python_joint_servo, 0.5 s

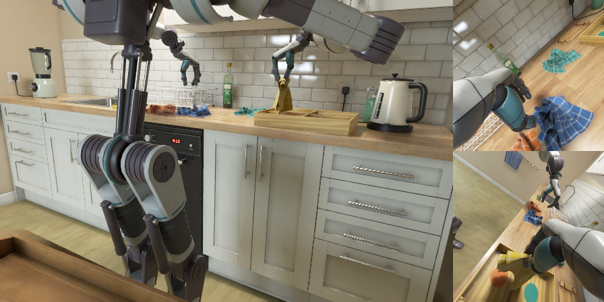R joints 73 51 -56 98 102 -79 -48, 646 -192 1113, 0 0 -100, 1 100 0, 0, tips 20 45 154, 29 65 155, 6 65 155. L joints 122 65 -124 111 68 -43 42, 680 323 1084, 1 1 -100, -97 26 0, 45, tips 22 -25 153, 30 -91 154, 6 -91 155. Torso joints 552. Base. Camera -654 -606 1128, 86 45 -25, 47 -88 3
right.servo_j([1.282, 0.884, -0.971, 1.717, 1.783, -1.382, -0.834])
right.gripper.move(0.000)
right.move_thumb(0.020, 0.045, 0.154)
right.move_index(0.029, 0.065, 0.155)
right.move_middle(0.006, 0.065, 0.155)
left.servo_j([2.129, 1.140, -2.161, 1.941, 1.184, -0.746, 0.730])
left.gripper.move(0.045)
left.move_thumb(0.022, -0.025, 0.153)
left.move_index(0.030, -0.091, 0.154)
left.move_middle(0.006, -0.091, 0.155)
torso.move(0.552)
base.move(0.000, 0.000, 0.000)

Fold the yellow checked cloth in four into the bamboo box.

right.servo_j([1.226, 0.939, -0.952, 1.695, 1.800, -1.379, -0.924])
right.move_thumb(0.025, 0.078, 0.141)
right.move_index(0.029, 0.047, 0.147)
right.move_middle(0.007, 0.053, 0.149)
left.gripper.move(0.046)
left.move_thumb(0.021, -0.025, 0.154)
left.move_index(0.030, -0.091, 0.155)
